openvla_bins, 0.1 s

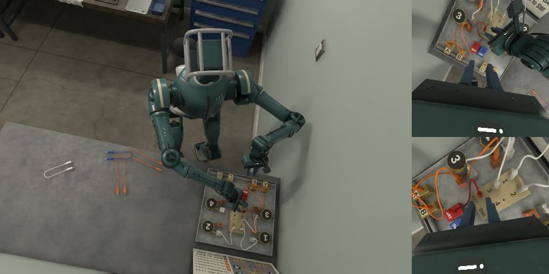R 182 373 1326, 39 61 68, -48 77 -41, 25. L 218 176 1216, -7 69 72, -98 7 -17, 27. Base. Camera 2203, 12 -41 -91

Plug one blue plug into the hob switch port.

121 121 117 129 126 127 69 127 127 128 131 127 127 62 128 128 128
